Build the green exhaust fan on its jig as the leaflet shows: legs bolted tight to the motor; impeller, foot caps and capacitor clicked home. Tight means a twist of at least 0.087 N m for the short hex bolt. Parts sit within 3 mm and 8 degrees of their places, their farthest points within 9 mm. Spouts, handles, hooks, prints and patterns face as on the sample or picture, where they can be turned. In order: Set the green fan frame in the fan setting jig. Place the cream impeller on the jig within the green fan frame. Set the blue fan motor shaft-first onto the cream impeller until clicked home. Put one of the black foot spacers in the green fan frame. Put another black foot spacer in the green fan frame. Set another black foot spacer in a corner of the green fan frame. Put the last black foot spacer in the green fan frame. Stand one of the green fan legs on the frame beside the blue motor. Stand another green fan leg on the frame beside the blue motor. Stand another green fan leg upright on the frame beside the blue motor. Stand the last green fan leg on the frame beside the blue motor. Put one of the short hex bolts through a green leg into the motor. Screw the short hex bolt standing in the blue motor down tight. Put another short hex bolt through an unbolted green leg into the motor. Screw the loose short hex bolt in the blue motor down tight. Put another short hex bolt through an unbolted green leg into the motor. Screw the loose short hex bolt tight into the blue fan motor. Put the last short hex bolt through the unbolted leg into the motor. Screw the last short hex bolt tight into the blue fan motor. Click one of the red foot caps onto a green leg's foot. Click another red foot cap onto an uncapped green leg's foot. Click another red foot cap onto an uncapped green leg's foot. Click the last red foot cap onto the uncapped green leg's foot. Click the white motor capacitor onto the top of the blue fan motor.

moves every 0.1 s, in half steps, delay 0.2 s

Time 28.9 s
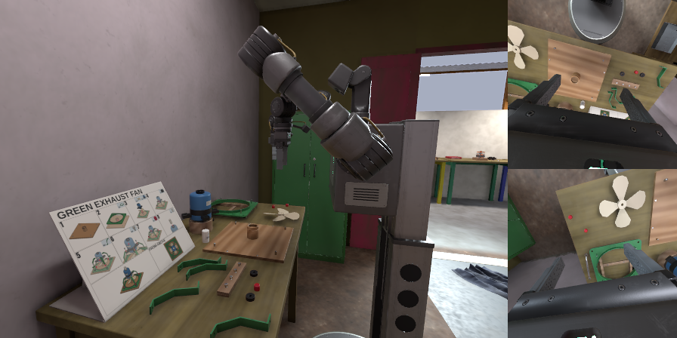C508 R531537612500600500475501403110e593454609 L526531482500600500475500403110e505448423

hold
R500494500 L500494500
R500482500e500482500 L500482500e500482500
R500466500e500466500 L500466500e499466502
R501450498e500452500 L501452498e500452500
R501442498e502448496 L501444498e504448497
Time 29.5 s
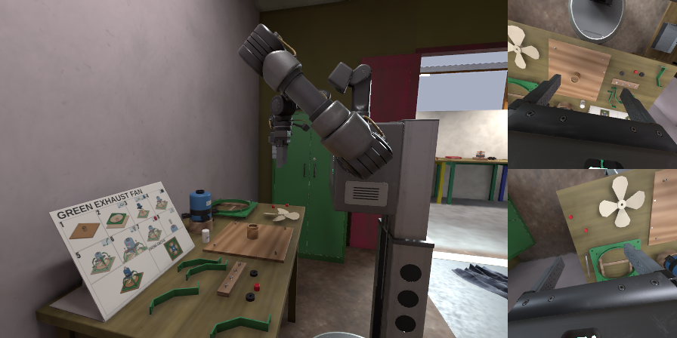C508 R531535612500600500475500403110e593453608 L526530482500600500475500403110e505447423

R501444498e502448496 L501444498e504448497
R500452500e500452500 L500450500e501452498
R500456500e500454500 L500454500e500454500
R500456500e500456500 L500456500e500456500
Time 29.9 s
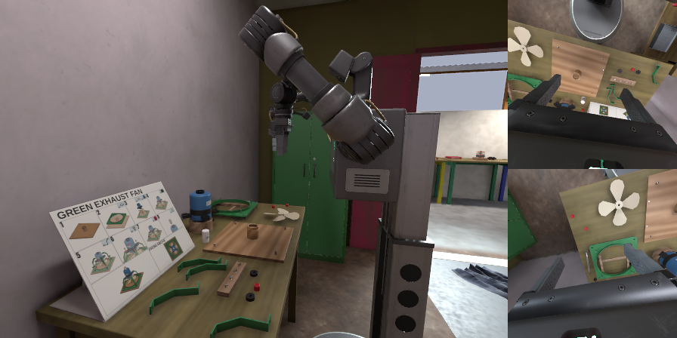C508 R531523612500600500475500403110e593443608 L526518481500600500475500403110e505437422

R500458500e499458502 L500460500e499458502
R500468500e499464506 L500470500e493462505
hold
hold
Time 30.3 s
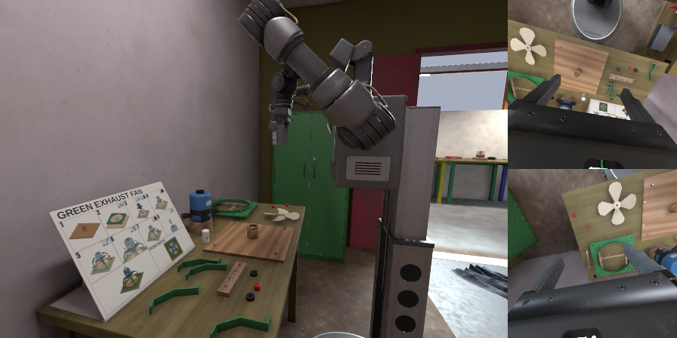C508 R531515612500600500475500403110e593434608 L526510482500600500475500403110e505428422

hold
hold
hold
hold
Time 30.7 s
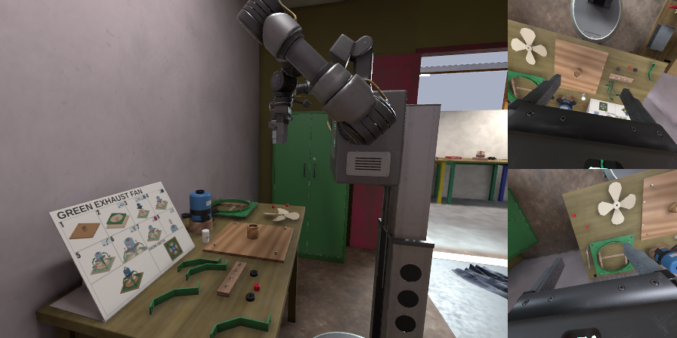C508 R531514612500600500475500403110e593432609 L526509482500600500475500403110e505425423

L501498498 B505500494
B517500481
B529499467
R493504505 B532499464
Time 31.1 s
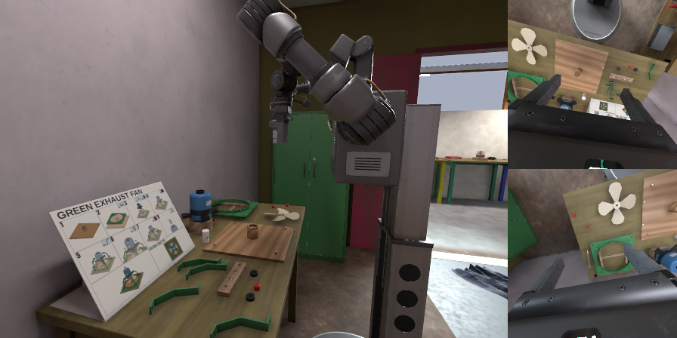C508 R532514612500600501475501403110e593432609 L526509482500600500475500403110e504425424

B523499476
L501500503
R512492490
hold
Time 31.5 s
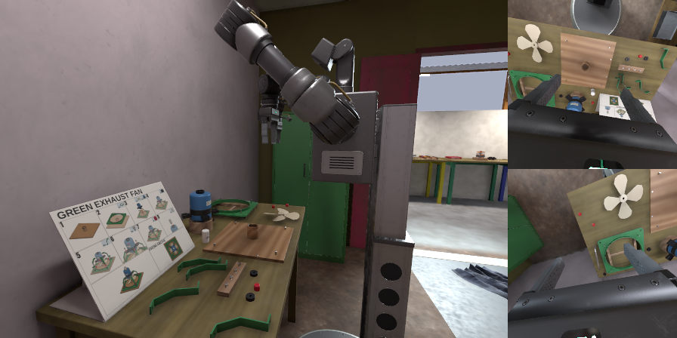C508 R532515623501600500466500406110e595432613 L515509493500600499466500406110e489425436

hold
R495502502
hold
L493502505
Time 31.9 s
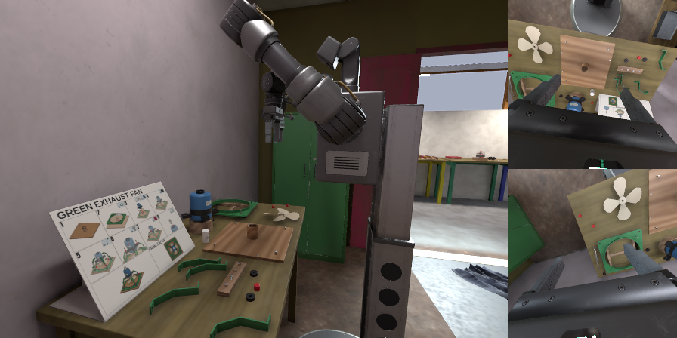C508 R535513620500600501466501406110e595432613 L518508491499600500466500406110e489425436

hold
hold
hold
hold
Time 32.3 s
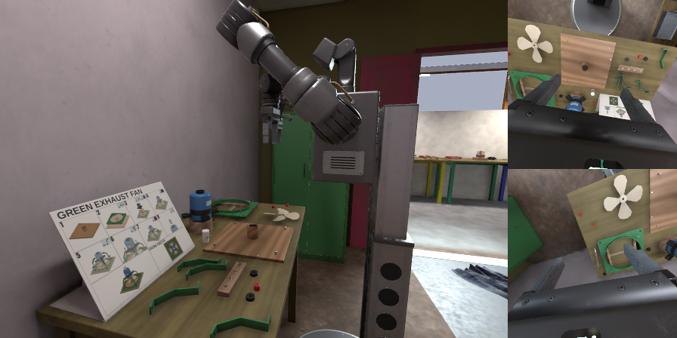C508 R533514622500600500466500406110e594432613 L516509493500600500466500406110e489425436

hold
R500502504
R508500506
R518498509501502503500
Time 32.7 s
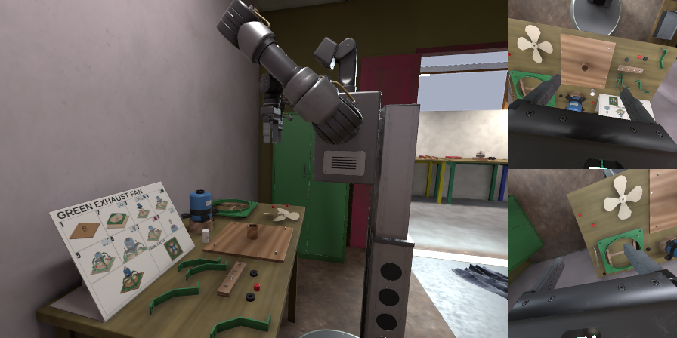C508 R533514622500600500466500406110e595432613 L516509493500600500466500406110e489425436

R524498515
R527500521500504504500e534504504
R533504528e539506502
R539506529500504504500e546510506
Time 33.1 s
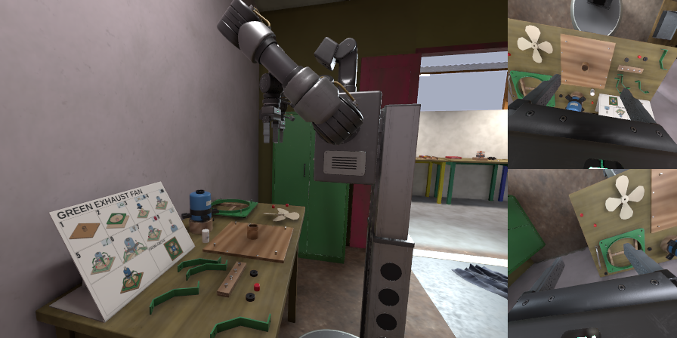C508 R536514623499600501465500406110e598433614 L516509492500600500466500406110e489425436

R544510528497504505500e552516509
R549512528496502507500e558520510
R553520528496502507500e561528509
R554526526496502507500e562534510
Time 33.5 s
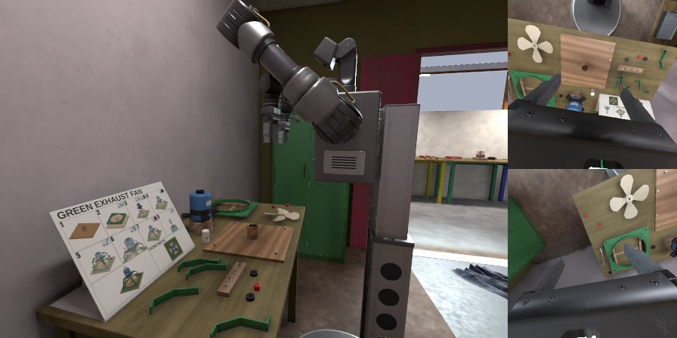C508 R545515630495600499463497407110e607435615 L516509492500600500466500406110e489425436

R552534520495500506500e562540512
R551540515492498507500e561546513
R547548509492496507500e561554513
R542556502491494509500e556562513
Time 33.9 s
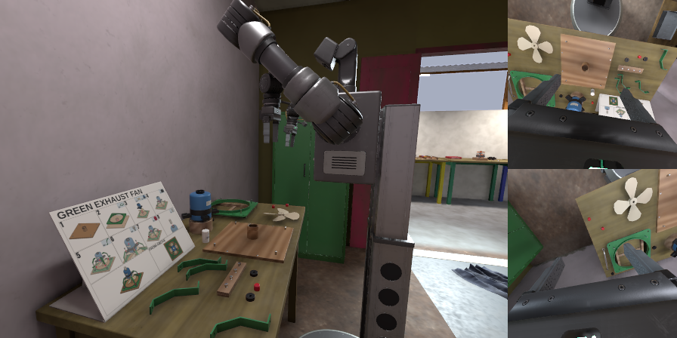C508 R555521635490599496463492408110e619441617 L516509492500600500466500406110e489425436

R535564493489492508500e548568516
R525570486488488510500e541574517
R516574479488484510500e534576518
R502576470487480511500e524582519
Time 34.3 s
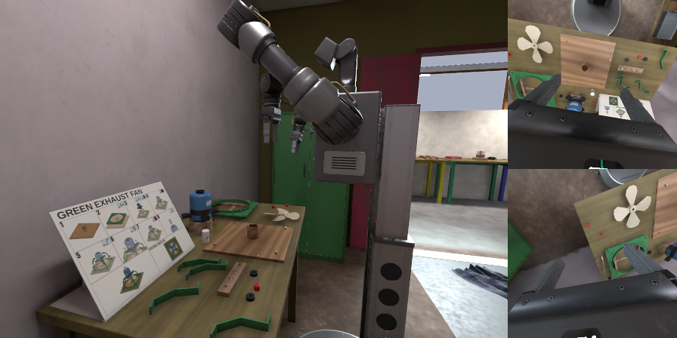C508 R563533635484598488467483407110e631454620 L516509492500600500466500406110e489425436

R491574461488478510500e511582522
R481572454490474511500e498584521
R471568447490470511500e484580521
R462562442492466512500e476576521
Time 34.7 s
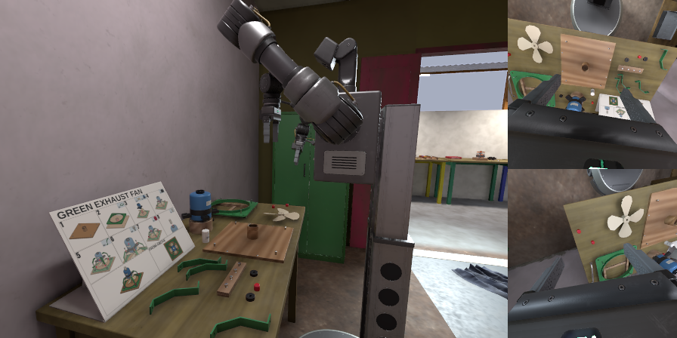C508 R564546629479595478480474405110e636470624 L516509492500600500466500406110e489425436

R457556439494464511500e464570522
R451550438496460512500e452562523
R448542439497458510500e444552521
R447534441502456510500e438544520
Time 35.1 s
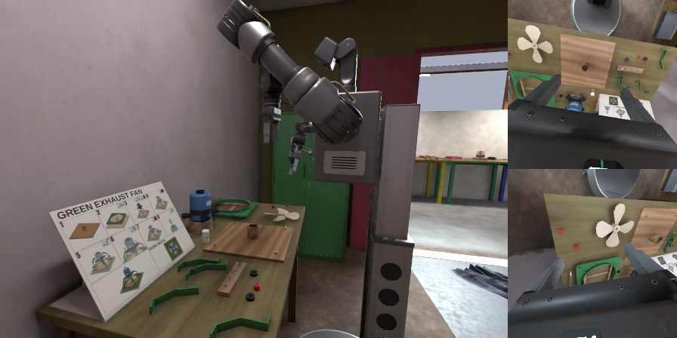C508 R557559619478592468504468405110e631485628 L516509492500600500466500406110e489425436

R451526443503456511500e433530517 Le500500500
R453520448506454510500e434516515
R453512455509454509500e428504512
R457508462512454506500e422496511
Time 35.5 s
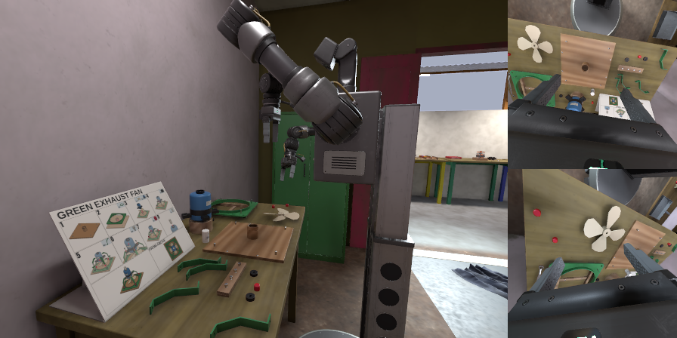C508 R546567606483591462537470412110e619494632 L516509492500600500466500406110e489425436

R464502470515458506500e430484509
R469498477517458507500e435476507
R473494486518460505500e438470502
R479492493519464503500e442464499
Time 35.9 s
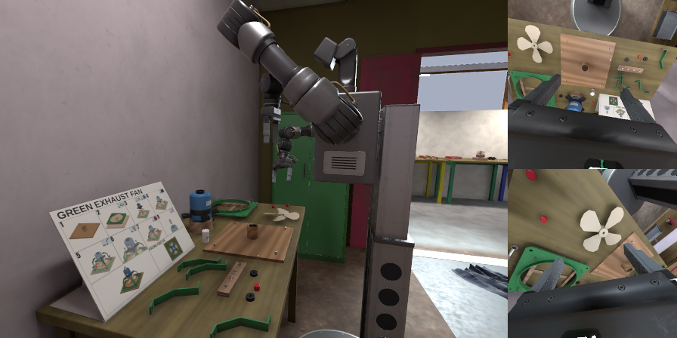C508 R538569599490593465562478424110e604493634 L516509492500600500466500406110e489425436

R481488501519466503500e448460496
R485486508519468503500e455458492
R487484511520470501500e459454492
R490482515521474499500e463456492
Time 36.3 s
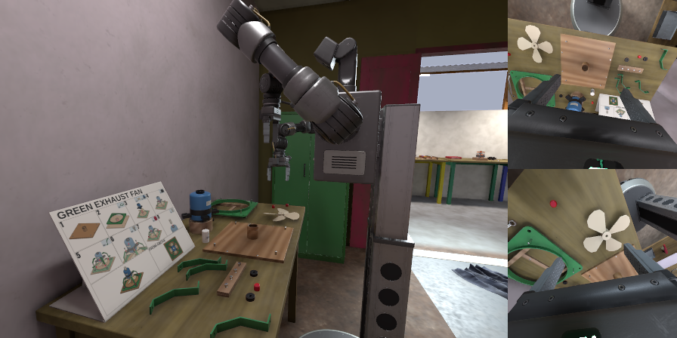C508 R533567598495597476582490443110e593487634 L516509492500600500466500406110e489425436

R493480517518478500500e472456490
R497482519516480499500e478462491
R497484519514482498500e480464492
R497484519514486498500e481470493
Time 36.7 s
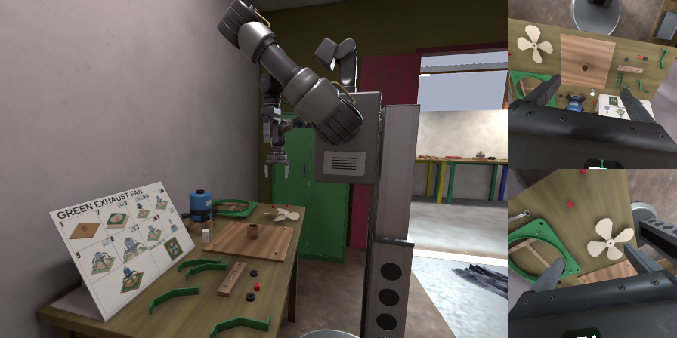C508 R531563601498599488591497458110e586478632 L516509492500600500466500406110e489425436

R498486517512490499500e488472492
R500488513510492498500e492476494
R499490511507494499500e494482495
R501494507504496500500e496486495
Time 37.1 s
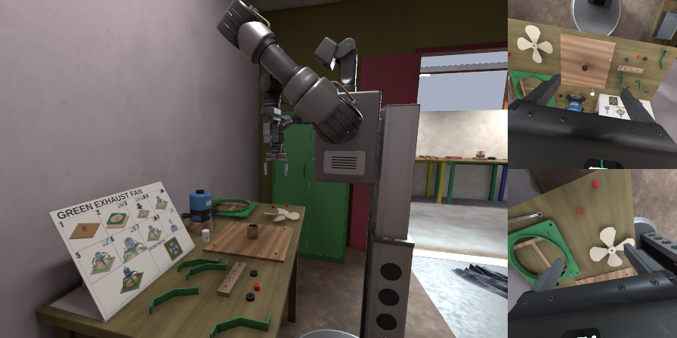C508 R531560604500600497594499466110e583471631 L516509492500600500466500406110e489425436

Re499492497
hold
hold
hold
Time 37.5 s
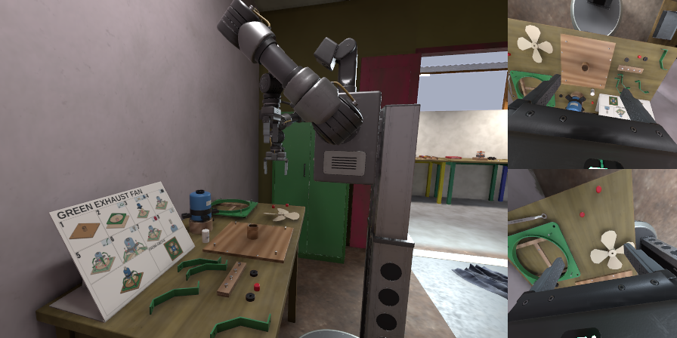C508 R531559606500600500595500469110e582468630 L516509492500600500466500406110e489425436

R482516495500498500460 L494512490500492500500
R464534490500498500460 L487528477500482500500
R442556486500498500460 L476546465500472500500
R425568484502498501460e417544486 L468556457500466500500
R420574481502496501500e411554481 L468562454500464500500
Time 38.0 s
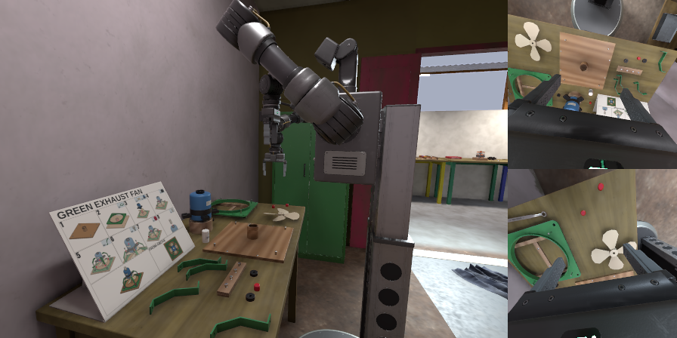C508 R528562605500600500595500469100e578469629 L515511491499600500471500404110e487427435

R420576481500496500500e410550474 L470562453500462500500
R422576482 L472560454500462500500
R419576483500498500500 L472560454500462500500
R420576481501496503500 L470562453500462500500
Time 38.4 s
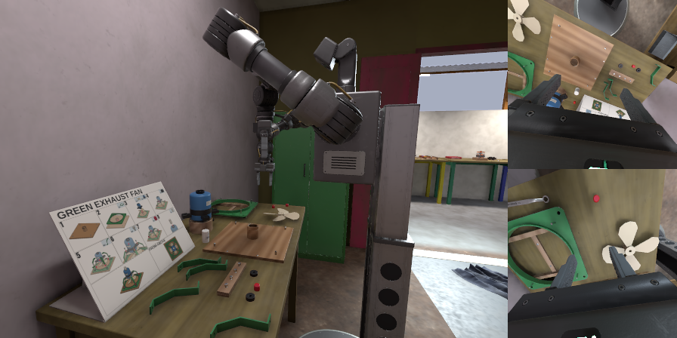C508 R515575602500600500596500471060e560478625 L510521483500600500492500400110e480434430

R423576483 L469562452500462500500
R449564489 L468560454500462500500e471544465
R477548497502498501500 L469560455500462500500
R496526500 L474560455500462500500
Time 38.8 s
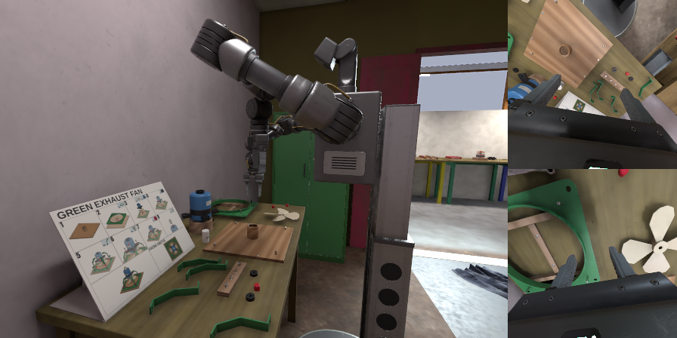C508 R497592598500600500596500473060e544488617 L503535473500600500522500402110e472444424

L475560453500462500500
R500500500 L470560453500460500500
L468562454499462502500
L468562454499462502500
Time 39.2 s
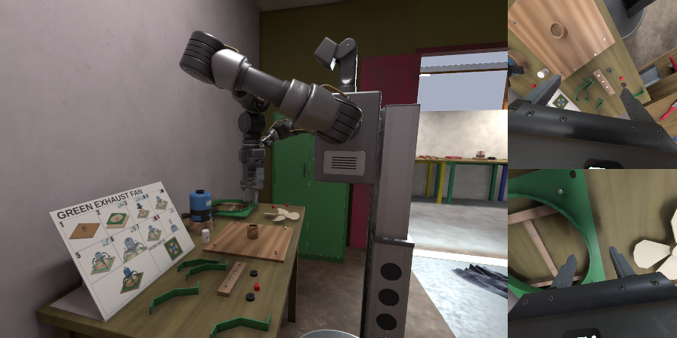C508 R494599597500600501597500474060e540493614 L497547464500600500547500412110e467455416

L471558456500464500500e489552452
L478546464500470500500e493540458
L484532474500478500500e497528471
L493518487e499512488
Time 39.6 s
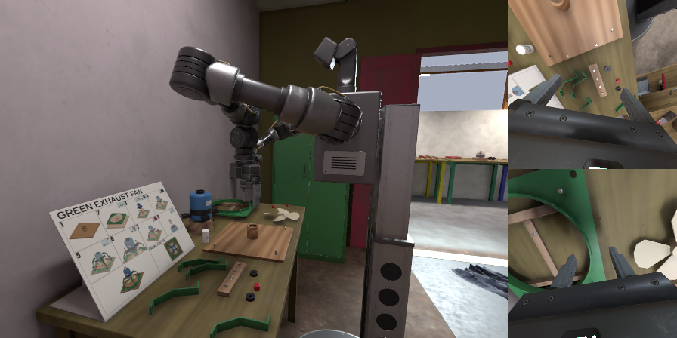C508 R494599597500600501597500474060e540493614 L491560455500600500569500427110e463466406

L497506496e500506496
Le500500500
hold
hold
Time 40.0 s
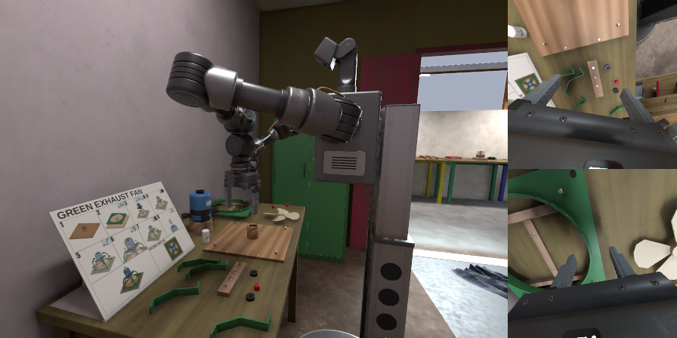C508 R494599597500600501597500474060e540493614 L489564451501600500575500434110e463470403

R503514499
R504532500497502501500
R504548500
R502552501
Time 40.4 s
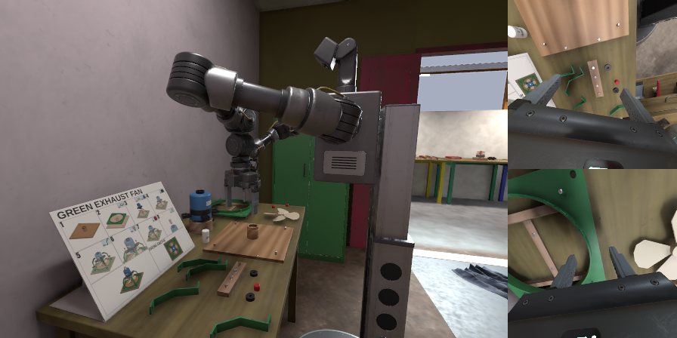C508 R494599597500600501597500474060e540493614 L489564451500600500575500434110e463470402

R503542499e491522491
R501524498
R499508497
R500502500
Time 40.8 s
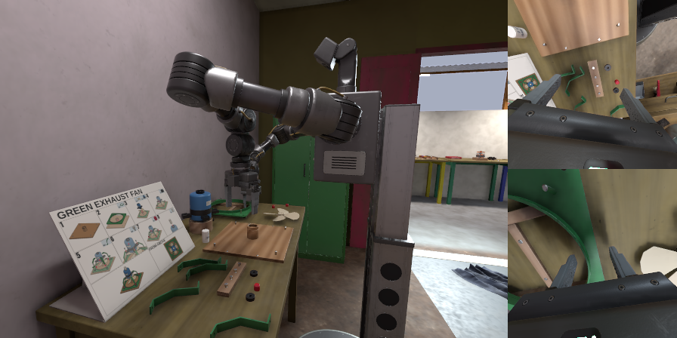C508 R495608598500600499596500473060e539500613 L489564451500600500575500434110e463470402

hold
R502500501500500500460
R500500500500500500460
R500500500500500500460
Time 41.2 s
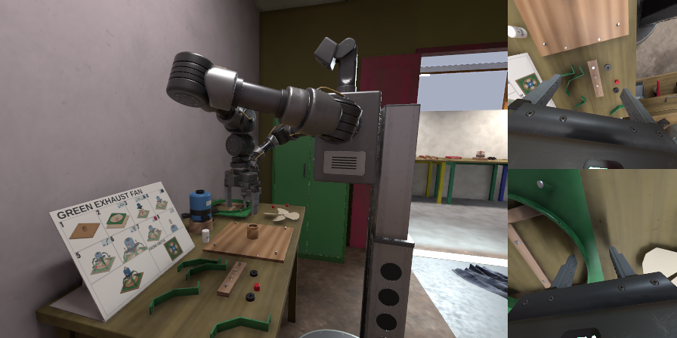C508 R495610597500600500596500474060e539500613 L489564451500600500575500434110e463470403

R500500500500500500460
R500500500500500500470
hold
hold
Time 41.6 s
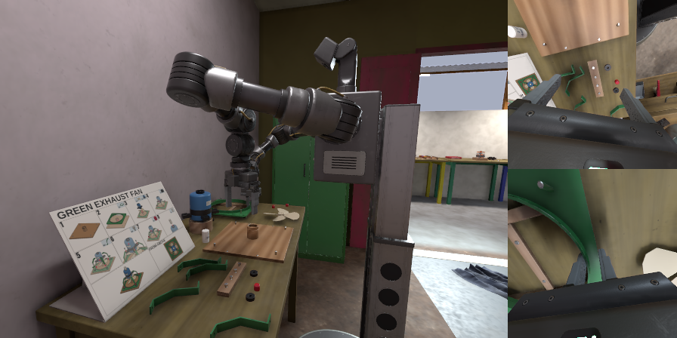C508 R495610597500600499596500474023e539500613 L489564451500600500575500434110e463470403

hold
R500484500
R500464500
R497430501501502503500
R496402498501504507500
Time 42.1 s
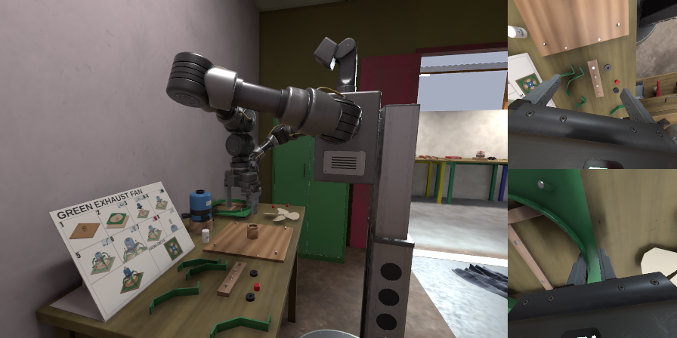C508 R495610597501600499596499474022e539500613 L489564451500600500575500434110e463470402

R501382489499504511500
R505378478497504510500e539426525
R514392451498504508500e530432516
R523414426496504507500e516450504
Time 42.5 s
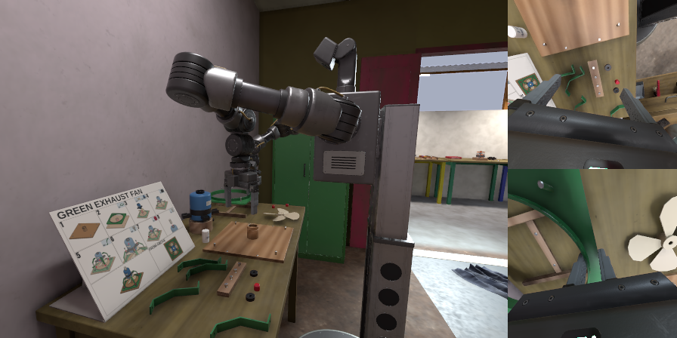C508 R496590596500600498596499471022e542490616 L489564451501600500575500434110e463470402

R530430403496502507500e509462500
R533438398498502508500e497466492
R537442393499502506500e483464480
R537444393497502505500e477462475
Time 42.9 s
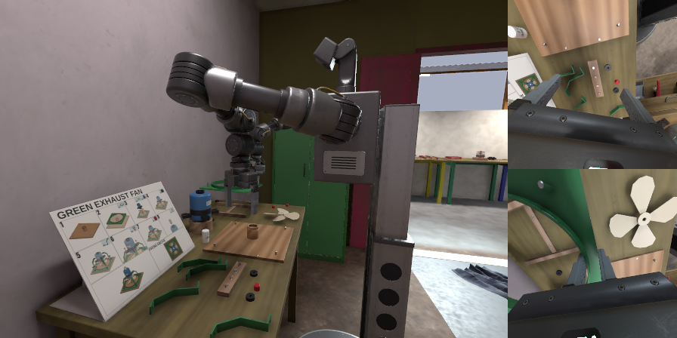C508 R499576584498600496595501467022e546479617 L489564451501600500575500434110e463470402

R537450391e467464465
R536458388499500506500e456466455
R539470385e443472441
R538478384e434474427
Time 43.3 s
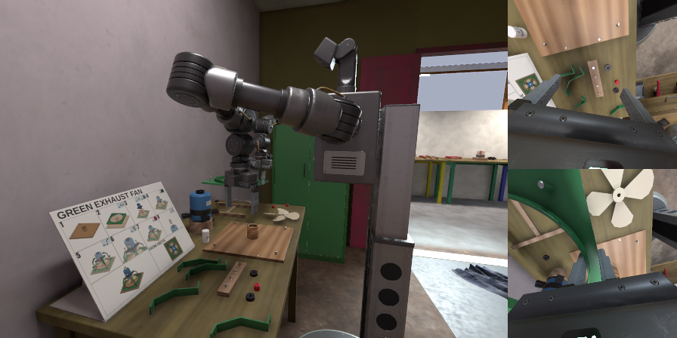C508 R508564561496600495593502465022e541472612 L489564451500600500575500434110e463470403

R541490382e425480409
R540500383e422488394
R539510385501496503500e421498382
R539518385501494503500e423506370
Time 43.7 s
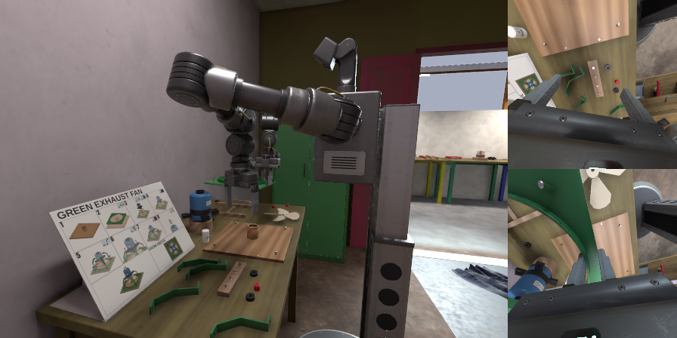C508 R514561541496600495593502464022e528467598 L489564451500600500575500434110e463470403

R540526388502494501500e430518362
R539530390504494502500e437526352
R537540395504494502500e450536350
R533554407504494502500e462550365
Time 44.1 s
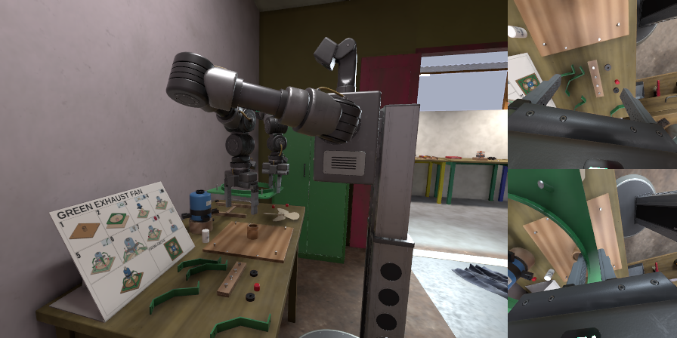C508 R523566515498600495594501466022e513468574 L489564451500600500575500434110e463470403

R526578432504494502500e473572391
R515598458504494502500e482592421
R507610483504494502500e489598456
R501608498505494503500
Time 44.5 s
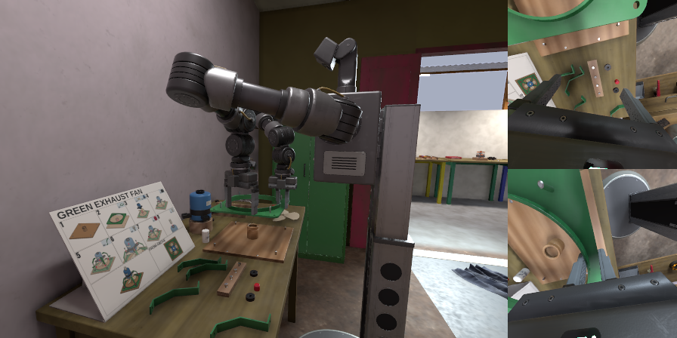C508 R529577499500600497595499469022e505480549 L489564451500600500575500434110e463470403

R498594504e504594488
R496574503e509592505
R498550504
R500532504
